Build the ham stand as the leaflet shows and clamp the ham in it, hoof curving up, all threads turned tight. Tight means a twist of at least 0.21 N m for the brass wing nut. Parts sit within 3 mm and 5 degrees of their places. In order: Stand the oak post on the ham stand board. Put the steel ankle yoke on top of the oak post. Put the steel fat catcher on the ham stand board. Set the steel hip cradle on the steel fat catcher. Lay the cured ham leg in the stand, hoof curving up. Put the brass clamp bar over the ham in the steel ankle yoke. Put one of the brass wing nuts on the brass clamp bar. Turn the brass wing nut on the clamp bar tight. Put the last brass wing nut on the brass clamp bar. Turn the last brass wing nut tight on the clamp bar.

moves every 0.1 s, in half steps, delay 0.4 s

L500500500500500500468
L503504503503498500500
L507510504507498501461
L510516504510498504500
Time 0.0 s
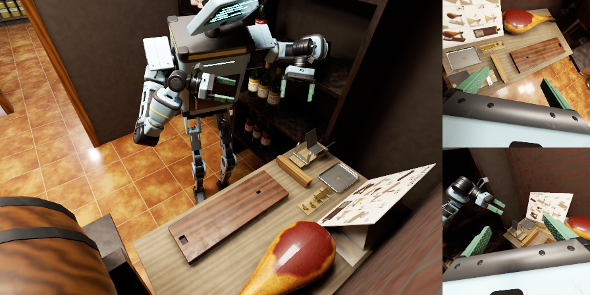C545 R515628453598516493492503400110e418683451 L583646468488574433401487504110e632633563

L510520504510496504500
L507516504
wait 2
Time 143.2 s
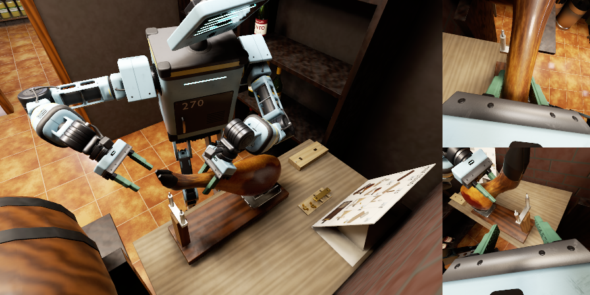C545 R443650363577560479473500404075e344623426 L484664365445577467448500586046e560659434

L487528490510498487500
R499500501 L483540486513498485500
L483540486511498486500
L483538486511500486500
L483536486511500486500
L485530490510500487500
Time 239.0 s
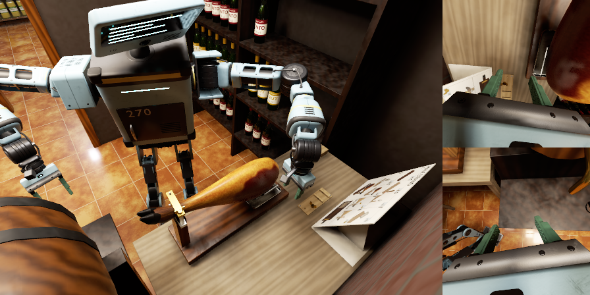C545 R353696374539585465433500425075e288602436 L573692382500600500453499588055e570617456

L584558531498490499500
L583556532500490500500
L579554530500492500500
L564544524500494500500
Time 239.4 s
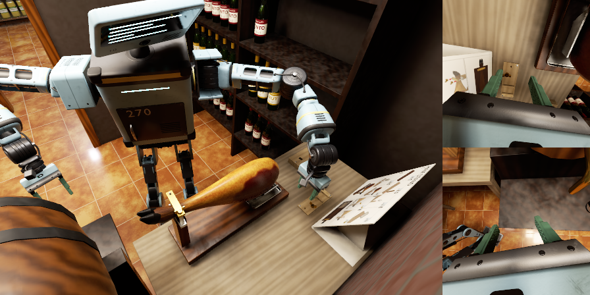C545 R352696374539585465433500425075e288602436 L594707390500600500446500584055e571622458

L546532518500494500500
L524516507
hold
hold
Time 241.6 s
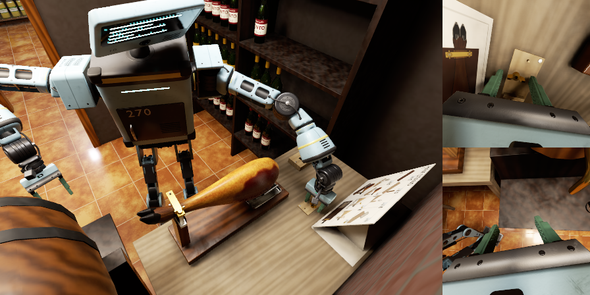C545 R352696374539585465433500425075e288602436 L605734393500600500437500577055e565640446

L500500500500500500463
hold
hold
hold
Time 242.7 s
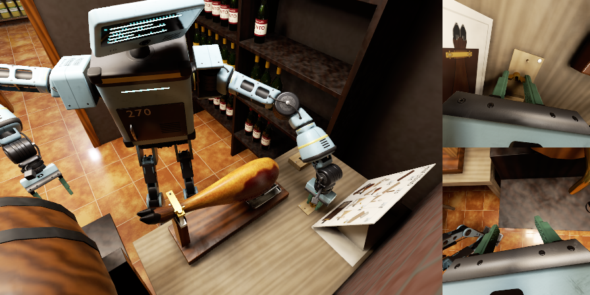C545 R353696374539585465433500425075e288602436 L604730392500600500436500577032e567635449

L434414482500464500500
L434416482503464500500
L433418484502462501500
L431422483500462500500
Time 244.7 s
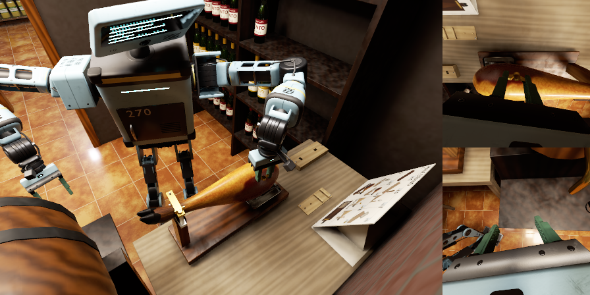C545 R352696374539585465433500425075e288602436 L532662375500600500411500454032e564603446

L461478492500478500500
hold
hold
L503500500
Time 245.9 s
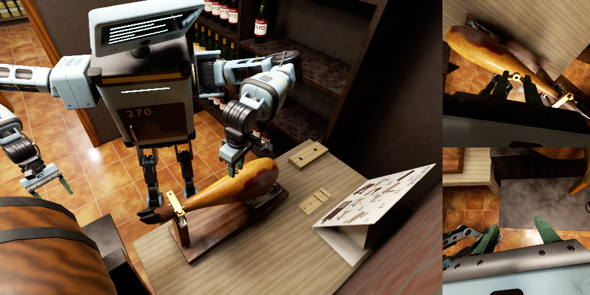C545 R353696374539585465433500425075e288602436 L509647370500600500442500419032e551591433

L434460485499462502500
L433460484499462502500
L434464485500462500500
L436490486500464500500
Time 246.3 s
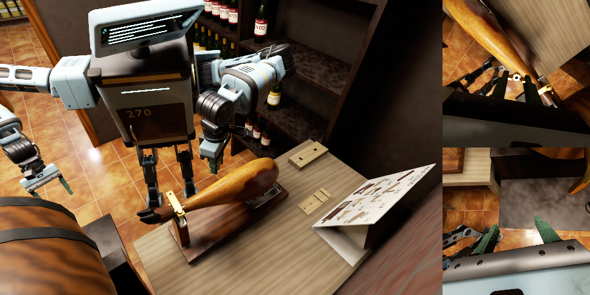C545 R353696374539585465433500425075e288602436 L494639367501600500468500405032e541584426

L439520486500464500500
L441554487500462500500e455502470
L441572487500462500500e455506470
L444580489500466500500e458514470
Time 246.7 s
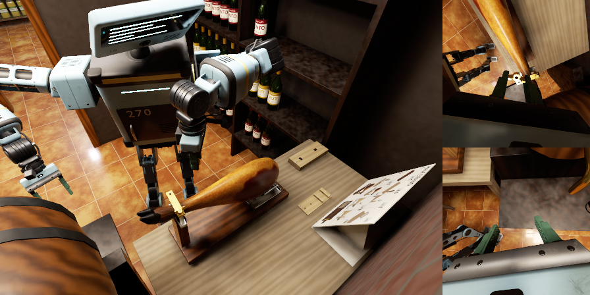C545 R352696374539585465433500425075e288602436 L478631363500600500499500400032e530579421

L451580489500470500500e465522470
L470568493499480502500e482524477
L490552497
L500526500
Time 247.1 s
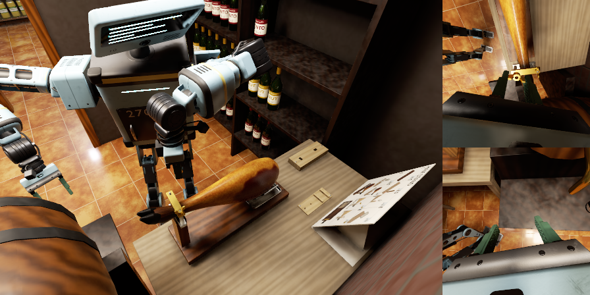C545 R352696374539585465433500425075e288602436 L467643360500600501524501403032e520580414

L500510503500500500500
hold
hold
hold
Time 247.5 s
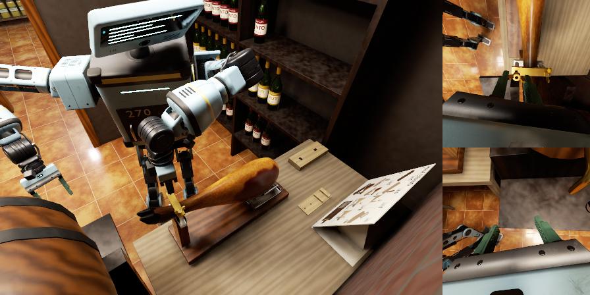C545 R352696374539585465433500425075e288602436 L461656359499600500535500406032e517584410

hold
hold
L496506495
L493512493500500497500
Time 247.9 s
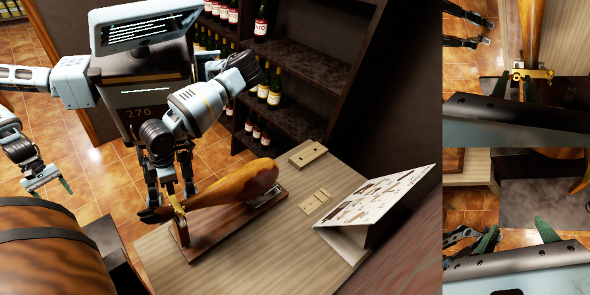C545 R352696374539585465433500425075e288602436 L461657359500600500535500406032e517584410

L493514495
L498510499
L500510500
L500512500
hold
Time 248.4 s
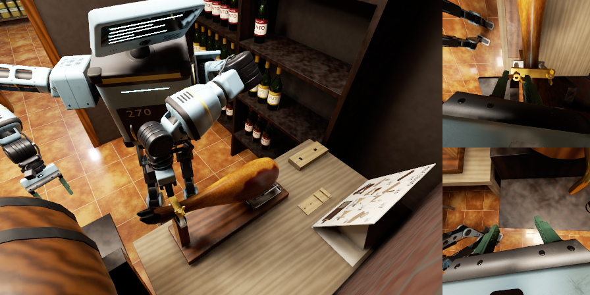C545 R352696374539585465433500425075e288602436 L460659358501600500535500406032e515585409

hold
hold
hold
hold
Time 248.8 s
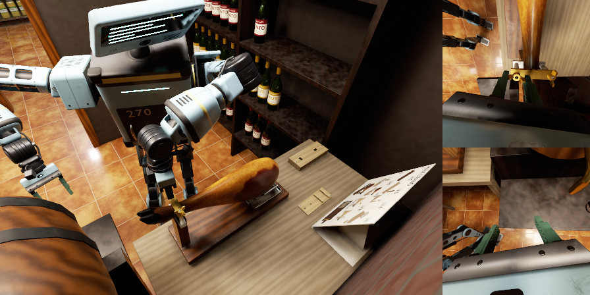C545 R352696374539585465433500425075e288602436 L460660358501600500535500406032e515586409

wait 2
L500496500
L500492500
L499496502
L497504500
L497510500
L500510500
L500508500
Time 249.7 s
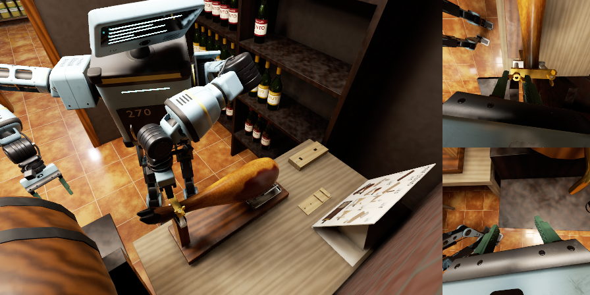C545 R352696374539585465433500425075e288602436 L460659358501600500535500406032e515586409

hold
hold
hold
hold
hold
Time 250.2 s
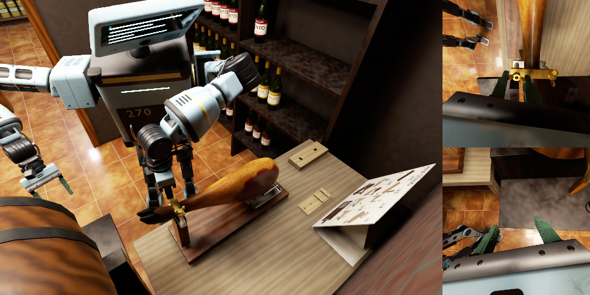C545 R352696374539585465433500425075e288602436 L460660358501600500535499406032e515586409

hold
L500500500
L500494500
L501496498
L501502498
L501508498
L500510500
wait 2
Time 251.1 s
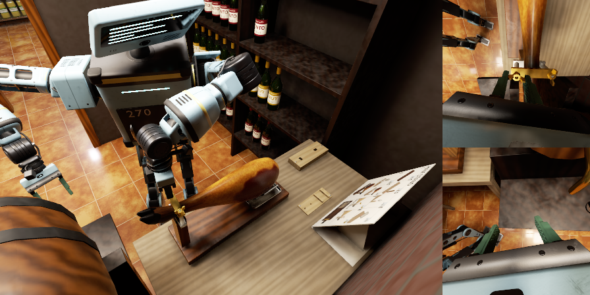C545 R352696374539585465433500425075e288602436 L460660358501600500535500406032e515586409

hold
hold
hold
hold
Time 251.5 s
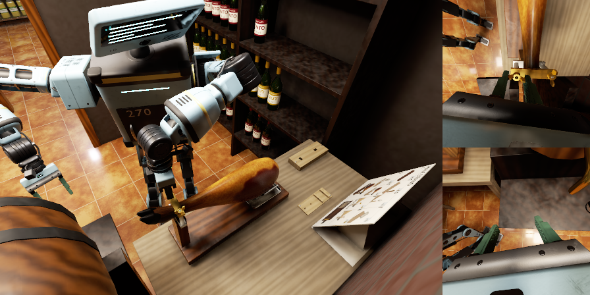C545 R352696374539585465433500425075e288602436 L460660358501600500535499406032e515586409

hold
L500500500
L500494500
L498496499
L496502499
L496508502
L499510502
L500508500
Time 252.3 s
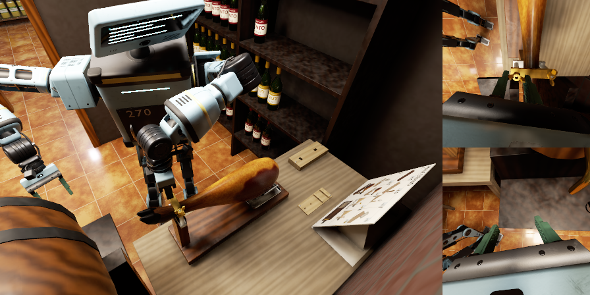C545 R352696374539585465433500425075e288602436 L460660358501600500535500406032e515586409

hold
hold
hold
hold
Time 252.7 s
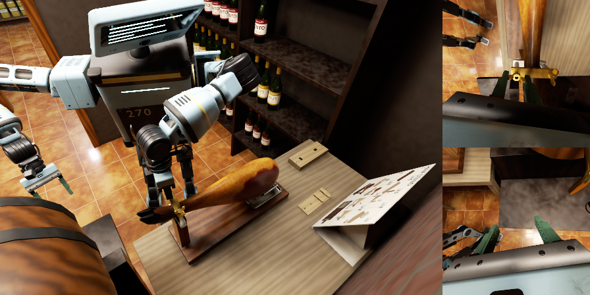C545 R352696374539585465433500425075e288602436 L459661358501600500535499406032e515586408

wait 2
L500500500502548501500
L500500500502598501500
L500500500500618503500
L500500500499618502500
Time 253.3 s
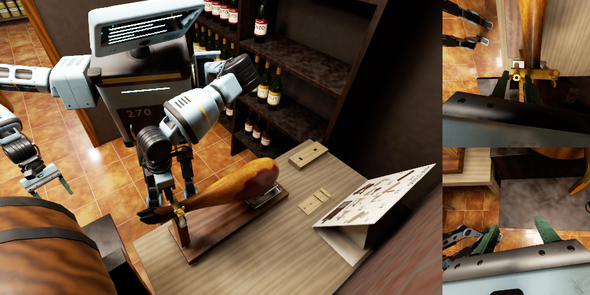C545 R352696374539585465433500425075e288602436 L459661358501600500535499406032e515587408

L501500498500618500500
L501500498500618500500e508518496
L501500498500618503500
L501500498500620503500
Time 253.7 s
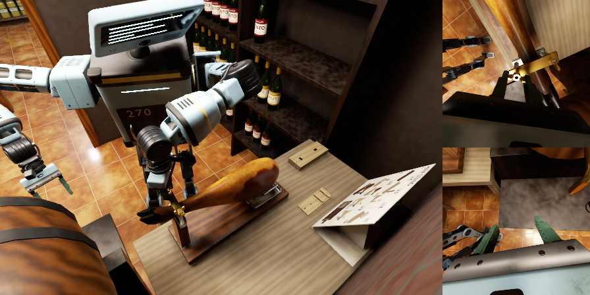C545 R352696374539585465433500425075e288602436 L459661358500600500457500410032e518592407

L501502498500620500500
L500502497500620500500
L500500497500618500500e505518496
L501500498502618501500
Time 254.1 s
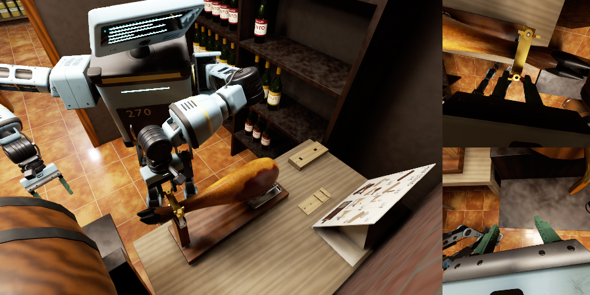C545 R352696374539585465433500425075e288602436 L459661359499600500406500466032e520597406

L501500498502620501500
L501500498500620503500e504512498
L500502500499618502500
L500500500500618500500
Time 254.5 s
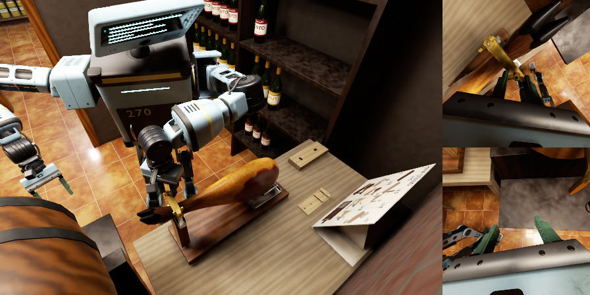C545 R352696374539585465433500425075e288602436 L460661358500600500414500551032e521601405

L500500500503618500500
L498500499502612501500
L499500502500570500500
L499500502500524500500
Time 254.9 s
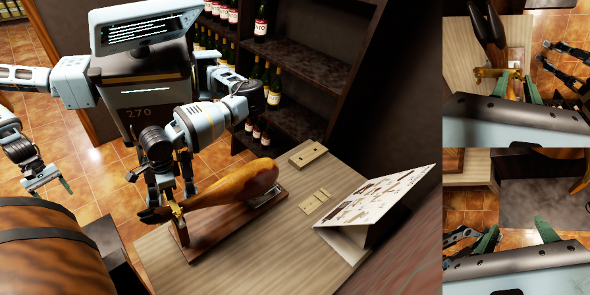C545 R352696374539585465433500425075e288602436 L460662358500600500486500599032e522605404

hold
hold
L499500502500502500512
hold
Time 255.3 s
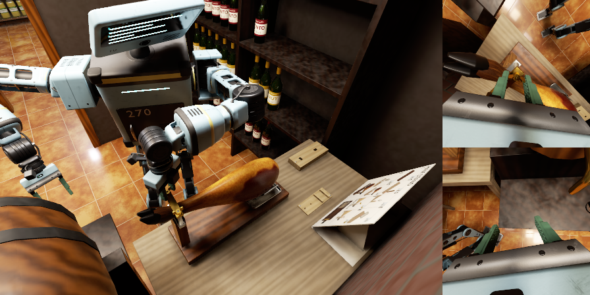C545 R352696374539585465433500425075e288602436 L460661358500600500548500588032e522607404

hold
hold
L502502501500490500500
L500502500500448500500e499490502
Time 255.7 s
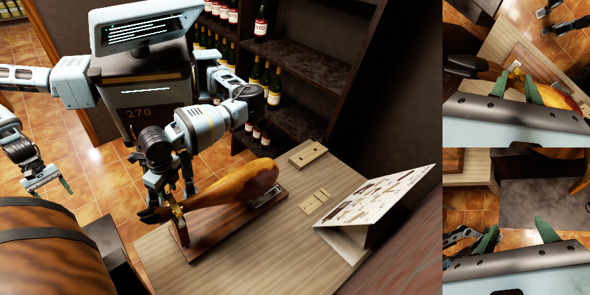C545 R352696374539585465433500425075e288602436 L459661358500600500549500587044e522607404

L500500500500406500500
L500498500500386500500
L500500500500380500500
L500500500498380499500e497480505
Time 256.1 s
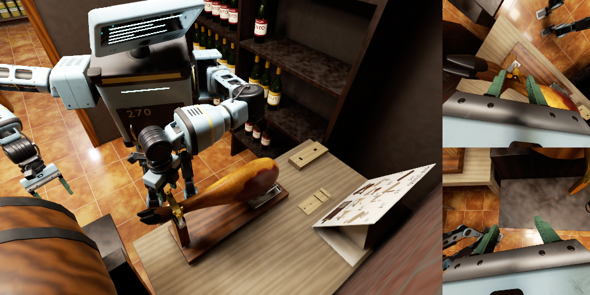C545 R353696374539585465433500425075e288602436 L460662358500600500525500597044e522606404

L499500502498380499500
L500500500498380499500
L500502500500380500500
L500500500500380500500e495478504
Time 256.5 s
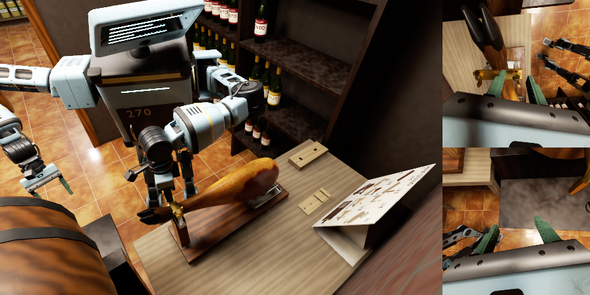C545 R353696374539585465433500425075e288602436 L460662358500600500450500587044e522603404

L500500500500380500500
L499500502498380499500
L500498500498382499500
L500500500500382500500e489478505
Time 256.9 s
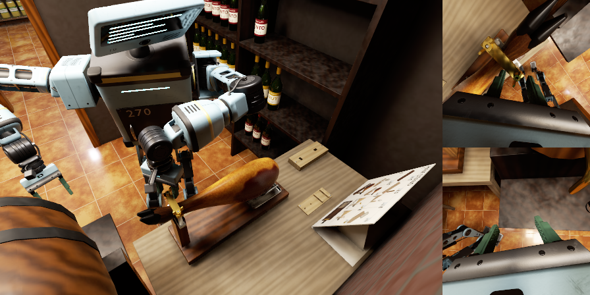C545 R352696374539585465433500425075e288602436 L460662358500600500401500515044e521599405

L500500500500388500500
L500500500500430500500
L500502500501474498460
L500500500501496498460
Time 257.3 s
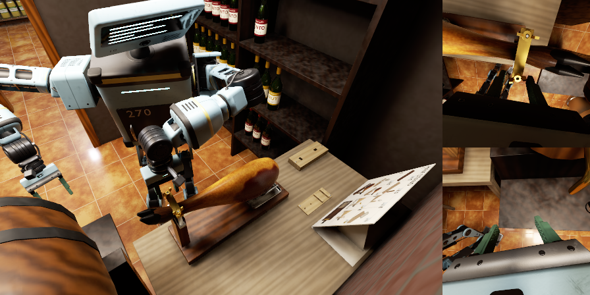C545 R352696374539585465433500425075e288602436 L460662358500600500426499432044e519595406

L500500500500500500464
hold
L500500503500510500500
L500500500500552500500
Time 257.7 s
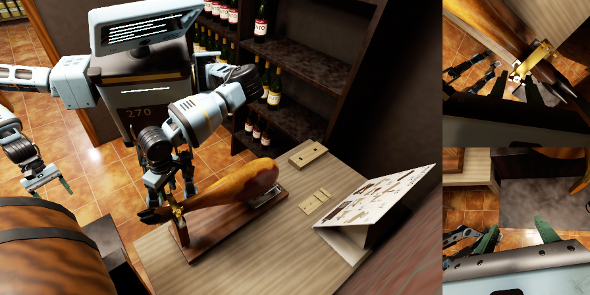C545 R352696374539585465433500425075e288602436 L459662358500600500452500413032e518593407

L500500500500594500500
L500500500500614503500
L500500500500620503500e510518497
L500500500500620500500
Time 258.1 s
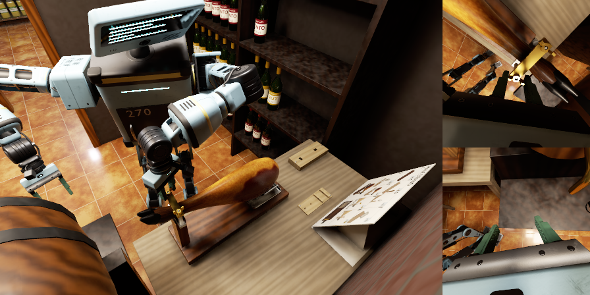C545 R352696374539585465433500425075e288602436 L459662358500600500438500421032e519594406

L499500502499620502500
L500500500500620503500
L500500500502620501500
L500500500502620501500
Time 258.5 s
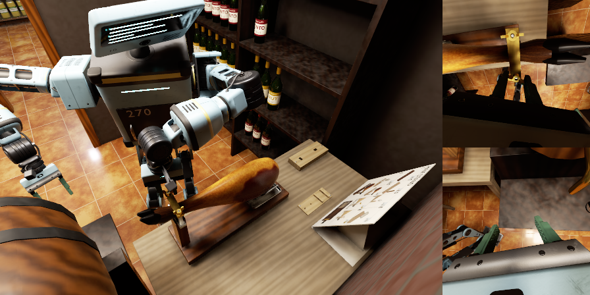C545 R352696374539585465433500425075e288602436 L459662358500600500400500497032e520598405

L500498500500620503500e506512499
L500498500500620503500
L500498500502620501500
L500498500502620501500
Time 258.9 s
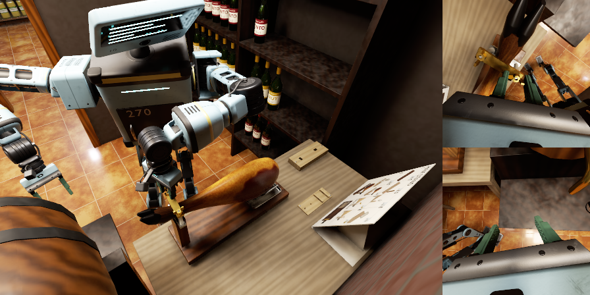C545 R352696374539585465433500425075e288602436 L459662358500600500436500576032e521603404

L500498500500612500500
L500498500500570500500
L500498500500526500500
hold
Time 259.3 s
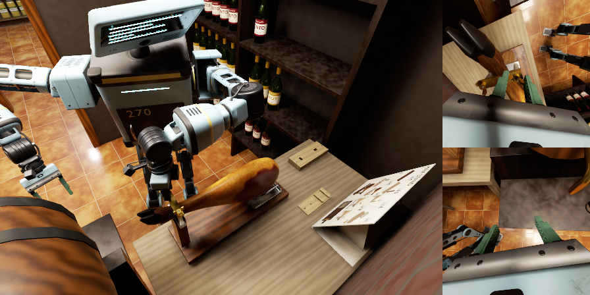C545 R352696374539585465433500425075e288602436 L459662358500600501520499598032e522606404

hold
hold
hold
hold
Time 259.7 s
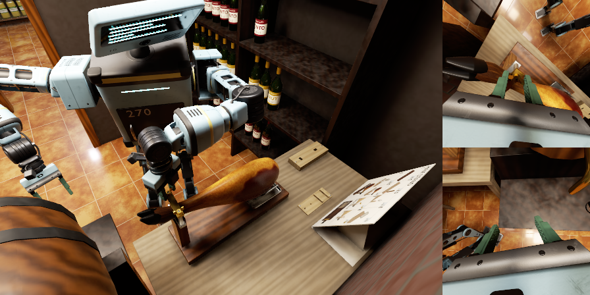C545 R352696374539585465433500425075e288602436 L459662358500600501549499587032e522607403

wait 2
L502496501500500500512
hold
L500498500
hold
L500502500500472500500e500492503
L500500500500424500500
L500500500498392499500
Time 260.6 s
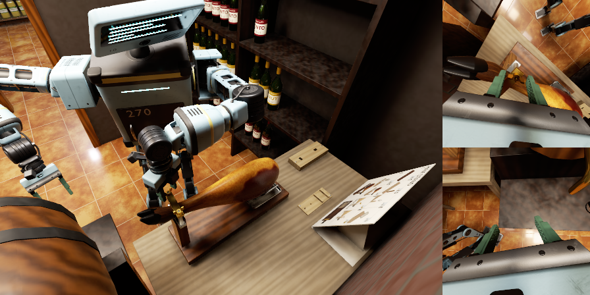C545 R352696374539585465433500425075e288602436 L460661358500600501549499587044e522607404

L499502502498382499500
L499500502498382499500e499480504
L500500500500380500500
L500500500500380500500
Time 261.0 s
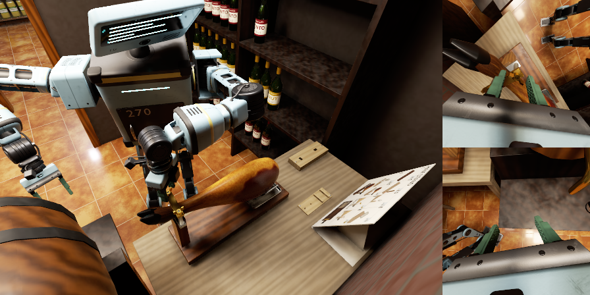C545 R352696374539585465433500425075e288602436 L460662358500600501493499600044e522605404

L500498500498380499500
L500500500498380499500e495476507
L500500500498380499500
L500500500498380499500
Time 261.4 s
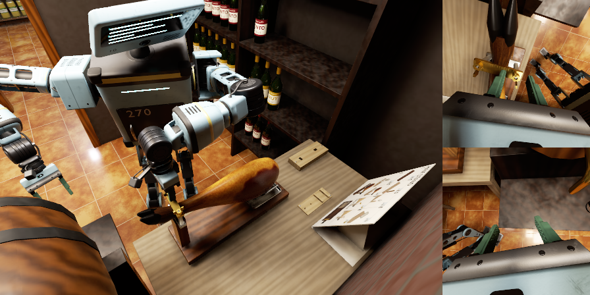C545 R352696374539585465433500425075e288602436 L460661358500600500417499556044e521602405

L500502500500380500500
L499500502500380500500
L500500500498380499500e491476506
L500498500498408499500
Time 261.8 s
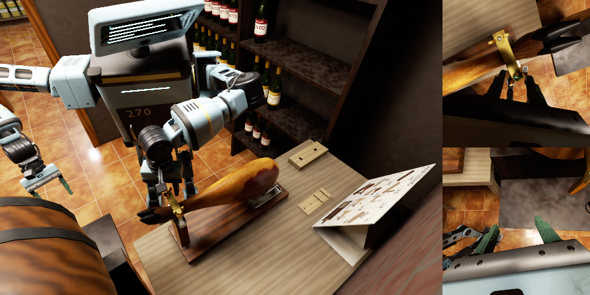C545 R352696374539585465433500425075e288602436 L460662358500600500402500481044e520597406

L500498500500456500500
L500500500500488500460
L500502500500498500460
L500500500500502500466
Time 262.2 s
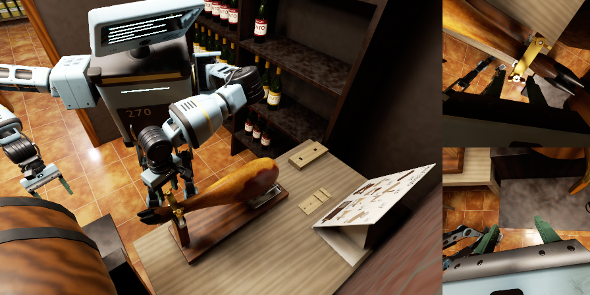C545 R352696374539585465433500425075e288602436 L460661358500600499450499414044e519593407

hold
L502500501500528500500
L502500501502574501500
L500500500502608501500
